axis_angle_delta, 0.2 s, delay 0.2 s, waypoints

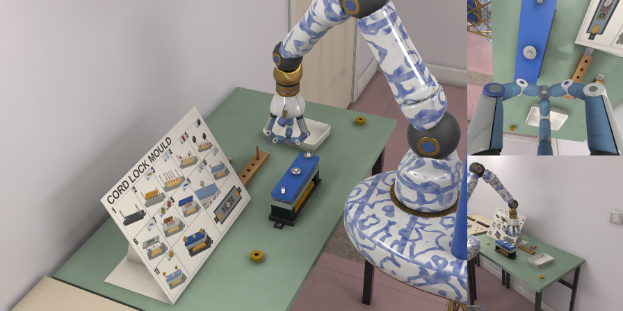R 451 -103 160, 1 0 -100, 97 -25 1, 18, tips 0 -18 132, 14 8 132, -14 8 132. Base. Camera -189 1316 1209, 40 -71 -57, -89 -46 -5

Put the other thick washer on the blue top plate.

position: -3.3 10.1 -0.8; rotation: 0.43 0.90 -0.02 0.5; gripper: 0.3; thumb: 0.0 0.3 -0.2; index: -0.4 -0.2 -0.2; middle: 0.4 -0.2 -0.2
base: 0.0 0.0 0.0
